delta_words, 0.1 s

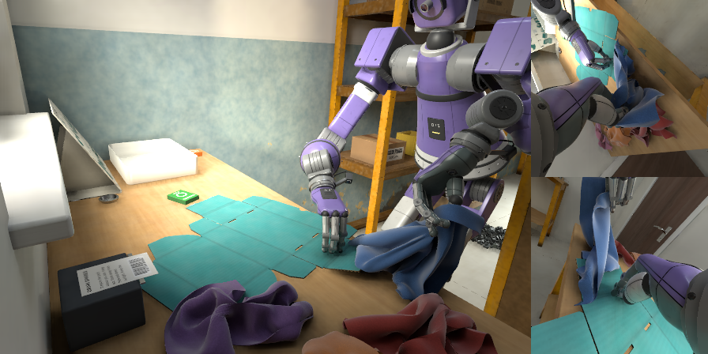R 169 400 675, 3 94 -35, 7 -35 -93, 0, tips 14 53 120, 23 47 124, 3 52 125, -13 51 122. L 313 267 528, -17 66 -74, 68 -46 -57, 0, tips 29 -55 119, 19 -64 128, 5 -38 121, -13 -47 122. Base. Camera 1155, 1 33 94, 100 -2 0

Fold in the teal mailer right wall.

R left 2 down 24 away 7 tipaway 2t505518490i496486493m502490496r500500500 L left 2 down 11 away 4 tipaway 8 ccw 3t491486492i500531488m500500500r500499500 B500500500
